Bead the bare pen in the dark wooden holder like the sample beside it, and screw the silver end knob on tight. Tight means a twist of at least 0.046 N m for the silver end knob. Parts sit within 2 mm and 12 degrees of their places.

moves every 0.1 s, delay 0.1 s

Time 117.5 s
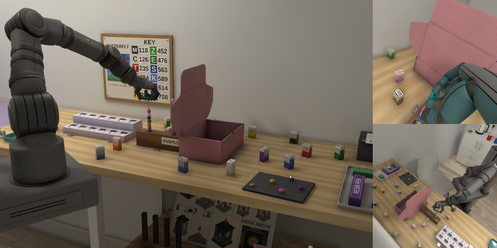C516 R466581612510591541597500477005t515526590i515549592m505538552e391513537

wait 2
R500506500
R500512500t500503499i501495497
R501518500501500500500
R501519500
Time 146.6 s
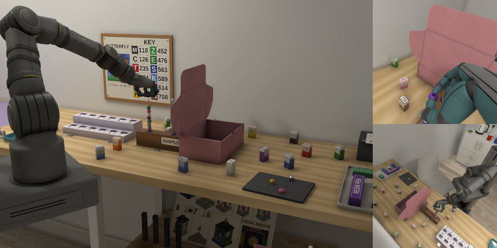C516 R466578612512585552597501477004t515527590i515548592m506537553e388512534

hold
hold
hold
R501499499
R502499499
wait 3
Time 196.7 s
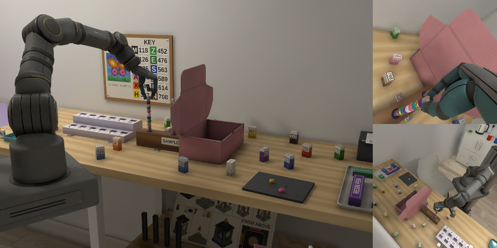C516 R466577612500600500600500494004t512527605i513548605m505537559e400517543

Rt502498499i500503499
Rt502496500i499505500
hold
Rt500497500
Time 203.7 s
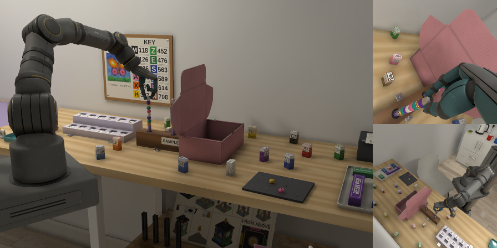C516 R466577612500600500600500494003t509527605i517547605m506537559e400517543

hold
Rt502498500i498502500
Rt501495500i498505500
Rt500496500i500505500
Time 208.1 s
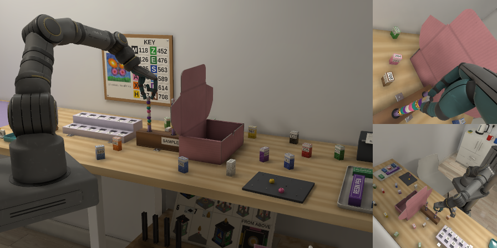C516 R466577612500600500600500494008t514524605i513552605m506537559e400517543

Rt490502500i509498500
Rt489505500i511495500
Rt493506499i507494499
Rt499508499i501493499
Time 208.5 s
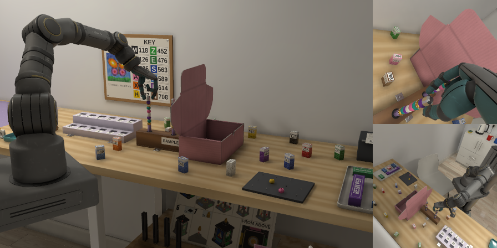C516 R466577612500600500600500494006t504525605i523550606m506537559e400517543

Rt506509499i496491498
Rt508510499i494490498
Rt508506499i496494498
Rt508505499
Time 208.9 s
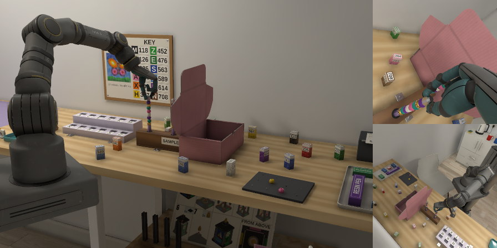C516 R466577612500600500600500494000t505530604i522544605m506537559e400517543

Ri497495497
Rt508506498i496494497
Rt508507498i496494497
Rt509508497
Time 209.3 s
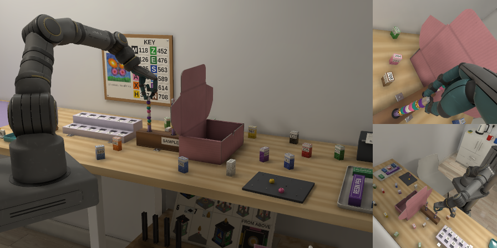C516 R466577612500600500600500494001t507528605i519546605m506537559e400517543

Ri497493497
Rt509509497
hold
Rt505499500i498502500
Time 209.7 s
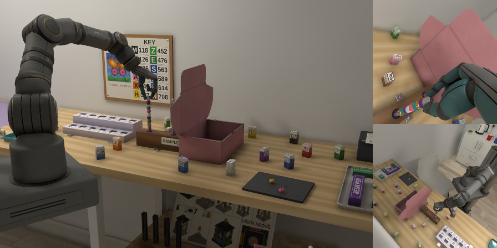C516 R466577612500600501600500494003t510527604i515547605m506537559e400517543

Rt504496500i498505500
Rt502496500i499506500
Rt497497500i503503500
Rt492500500i508500500
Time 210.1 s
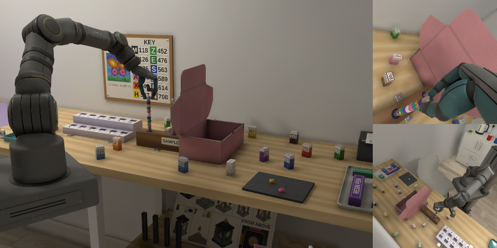C516 R466577612500600500600500494008t514524604i513551605m506537559e400517543

Rt488504500i510496500
Rt490505500i509495500
Rt496507499i503494499
Rt504509499i498492498
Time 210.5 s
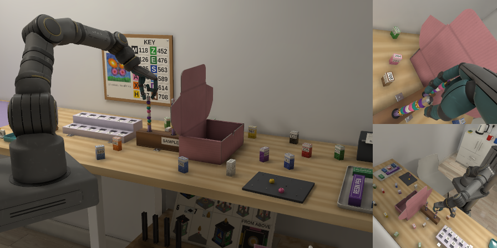C516 R466577612500600500600500494006t503525605i523550605m506537559e400517543

Rt508510498i495490497
Rt509506499
Ri496494498
Ri496495498
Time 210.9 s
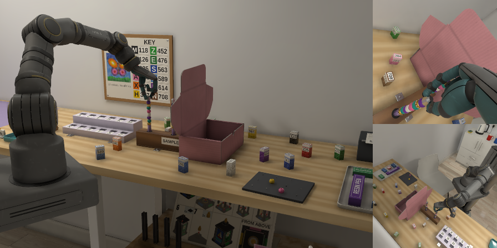C516 R466577612500600500600500494000t505530604i522544605m506537559e400517543

Rt508506499
Rt509506498i496495497
Rt510507498
Ri496494497
Rt511508498
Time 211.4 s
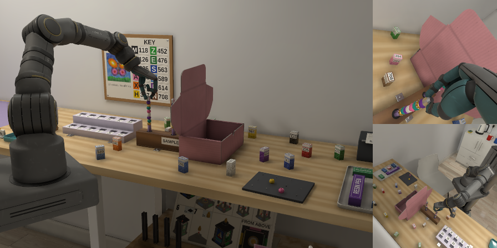C516 R466577612500600500600500494001t505529604i517546605m506537559e400517543

Ri498493498
Rt508499500i498502500
Rt507496500i499504500
Rt506494500i499506500
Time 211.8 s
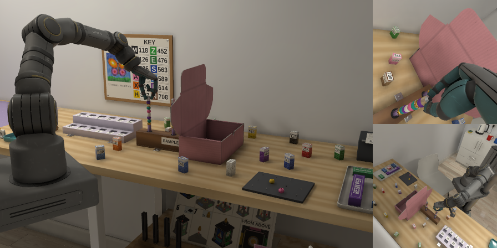C516 R466577611500600500600500494004t509527604i514549605m506537559e400517543

Rt501496500i501504500
Rt494499500i506501500
Rt490503500i510497500
Rt489505500i510495500
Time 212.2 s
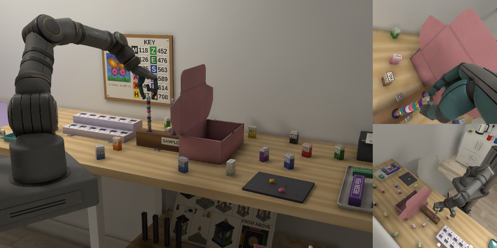C516 R466577612500600500600500494009t509523604i519552605m506537559e400517543

Rt494506500i506494500
Rt500508500i499493499
Rt506510499i495490498
Rt508510499i494490497
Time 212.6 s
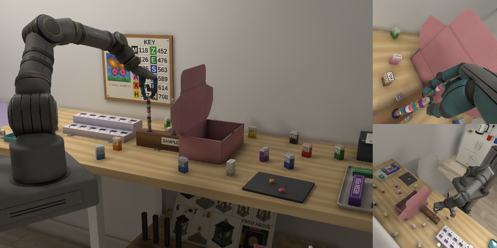C516 R466577612500600500600500494000t504530605i522545605m506537559e400517543

Rt508506499i496494498
Rt508505499
hold
Rt509505498i497495497
Rt510506498
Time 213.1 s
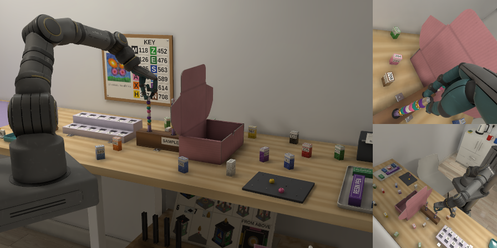C516 R466577612500600500600500494000t505529604i520545605m506537559e400517543

Ri496494497
Rt510508497
Ri497493497
Rt510509497
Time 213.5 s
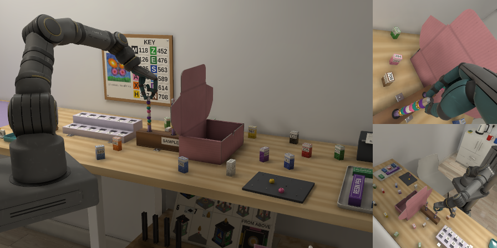C516 R466577612500600501600500494002t506528604i516547605m506537559e400517543

Rt508506499i499496498
Rt506499500i499502500
Rt506495500i499506500
hold
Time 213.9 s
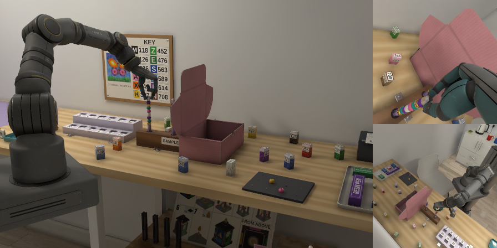C516 R466577611500600500600500494005t510526604i513549605m506537559e400517543

Rt502497500
hold
Rt499499500i501501500
Rt500501500i500500501
Rt500501500i500501500m500500501
Rt499501500i499502500m500499503
hold
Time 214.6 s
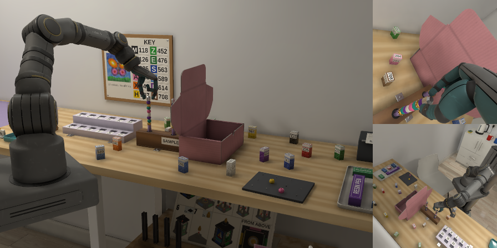C516 R466577612500600500600500494010t514523604i513554606m506537560e400517543

R501495499t499496500i500506500
R501485499t500492500i500508500
R498474493503500500500
R492467480508500499500
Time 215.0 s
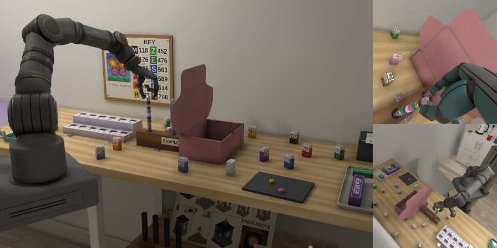C516 R466576612500600500600500494015t513520604i513559605m506536562e400517543

R485466467514500499500t500498500
R481470458518500499500
R480477458518500500500
R484486465515500500500
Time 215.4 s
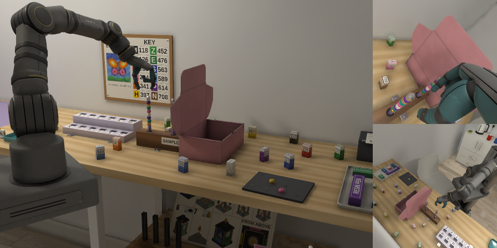C516 R461564603502599514600499494022t513515604i513563605m506536562e396504525

R488493475510500500500
hold
R498499493
hold
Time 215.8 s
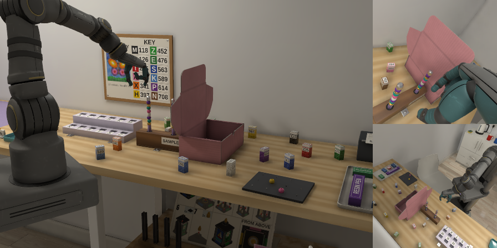C516 R458562596502597525600500494022t513515604i513563605m506536562e399499513

hold
hold
hold
hold
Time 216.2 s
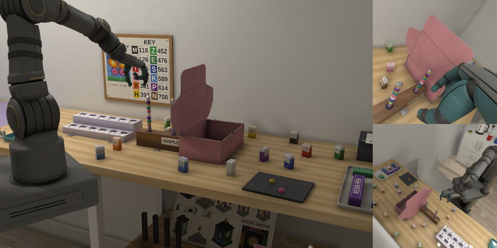C516 R458562596502597525600500494022t513515604i513563605m506536562e399499513

hold
hold
hold
hold
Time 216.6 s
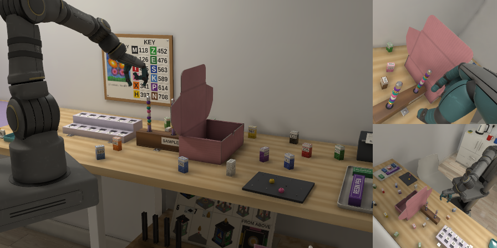C516 R458562596502597525600500494022t513515604i513563605m506536562e399499513

hold
hold
hold
hold
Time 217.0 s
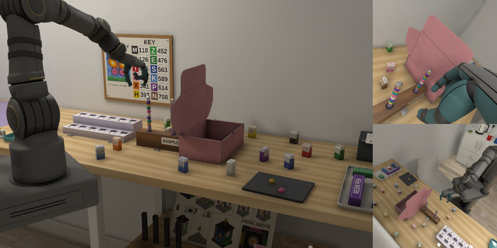C516 R458562596502597525600500494022t513515604i513563605m506536562e399499513

done
